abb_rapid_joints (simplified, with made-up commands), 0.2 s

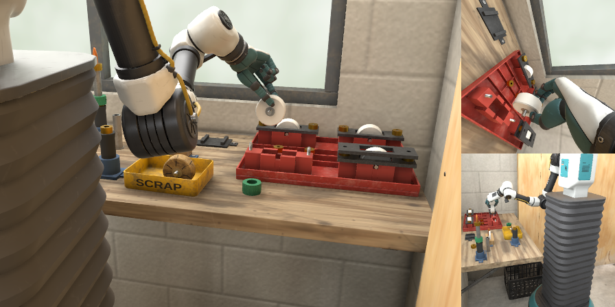R joints 7 13 105 -25 -75 -7, 455 -420 180, -5 -64 -77, 100 -9 1, 23, tips 15 28 124, 24 66 125, 7 66 126, -10 42 56, -22 41 51. Torso joints 447. Base. Camera -560 -423 406, 94 9 -34, 10 -100 1
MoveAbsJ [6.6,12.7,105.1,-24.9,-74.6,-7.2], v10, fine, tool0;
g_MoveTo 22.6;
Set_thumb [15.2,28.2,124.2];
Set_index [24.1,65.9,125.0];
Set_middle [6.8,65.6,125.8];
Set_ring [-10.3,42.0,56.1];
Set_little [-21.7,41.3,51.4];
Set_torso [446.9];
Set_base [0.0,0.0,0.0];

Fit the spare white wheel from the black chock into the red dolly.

MoveAbsJ [6.8,12.3,105.1,-25.4,-74.7,-7.4], v150, fine, tool0;
g_MoveTo 7.9;
Set_thumb [16.9,49.2,117.5];
Set_index [22.5,56.7,122.3];
Set_middle [6.0,53.7,121.4];
Set_ring [-10.5,42.2,55.7];
Set_little [-21.3,41.3,51.5];
Set_base [0.8,-8.0,-2.0];
